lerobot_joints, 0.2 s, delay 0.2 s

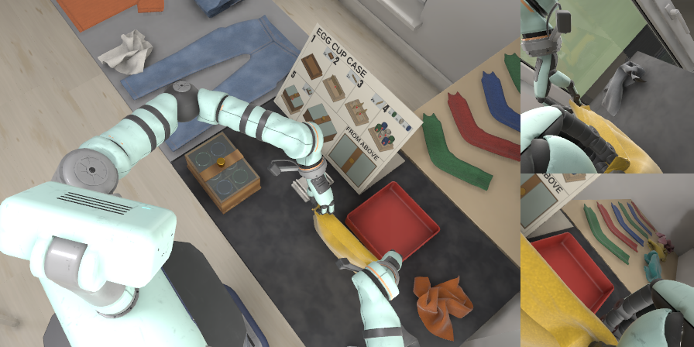R joints 45 53 -52 110 58 -83 81, 499 -183 177, 0 0 -100, 99 12 0, 0, tips 14 37 102, 18 48 105, 3 49 104. L joints 63 39 -59 92 108 -71 -12, 461 21 215, 0 0 -100, -3 100 0, 1, tips 13 -34 103, 17 -48 104, 3 -48 104. Torso joints 320. Base. Camera 122 -228 1228, 24 36 -90, 82 -57 0
{"right_j1.pos": 45.5, "right_j2.pos": 52.8, "right_j3.pos": -51.8, "right_j4.pos": 110.1, "right_j5.pos": 58.4, "right_j6.pos": -82.6, "right_j7.pos": 80.8, "right_grip.pos": 0, "right_thumb_x.pos": 14.3, "right_thumb_y.pos": 36.7, "right_thumb_z.pos": 102.0, "right_index_x.pos": 18.5, "right_index_y.pos": 47.9, "right_index_z.pos": 104.8, "right_middle_x.pos": 3.0, "right_middle_y.pos": 48.7, "right_middle_z.pos": 104.1, "left_j1.pos": 63.4, "left_j2.pos": 38.9, "left_j3.pos": -59.4, "left_j4.pos": 92.2, "left_j5.pos": 108.5, "left_j6.pos": -70.5, "left_j7.pos": -12.5, "left_grip.pos": 1, "left_thumb_x.pos": 13.4, "left_thumb_y.pos": -34.5, "left_thumb_z.pos": 102.5, "left_index_x.pos": 16.8, "left_index_y.pos": -48.2, "left_index_z.pos": 104.4, "left_middle_x.pos": 3.4, "left_middle_y.pos": -48.0, "left_middle_z.pos": 103.8, "t1.pos": 319.7, "forward.pos": 0.0, "left.pos": 0.0, "turn_left.pos": 0.0}

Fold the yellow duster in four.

{"right_j1.pos": 38.9, "right_j2.pos": 52.7, "right_j3.pos": -53.5, "right_j4.pos": 113.4, "right_j5.pos": 50.6, "right_j6.pos": -80.6, "right_j7.pos": 83.4, "right_grip.pos": 0, "right_thumb_x.pos": 14.7, "right_thumb_y.pos": 47.0, "right_thumb_z.pos": 97.6, "right_index_x.pos": 17.3, "right_index_y.pos": 37.7, "right_index_z.pos": 100.7, "right_middle_x.pos": 3.4, "right_middle_y.pos": 45.2, "right_middle_z.pos": 102.7, "left_j1.pos": 57.3, "left_j2.pos": 39.6, "left_j3.pos": -61.9, "left_j4.pos": 98.8, "left_j5.pos": 99.7, "left_j6.pos": -65.7, "left_j7.pos": -9.8, "left_grip.pos": 0, "left_thumb_x.pos": 13.9, "left_thumb_y.pos": -44.6, "left_thumb_z.pos": 98.3, "left_index_x.pos": 16.7, "left_index_y.pos": -40.4, "left_index_z.pos": 101.3, "left_middle_x.pos": 3.5, "left_middle_y.pos": -45.8, "left_middle_z.pos": 102.8, "t1.pos": 319.7, "forward.pos": 0.0, "left.pos": 0.0, "turn_left.pos": 0.0}
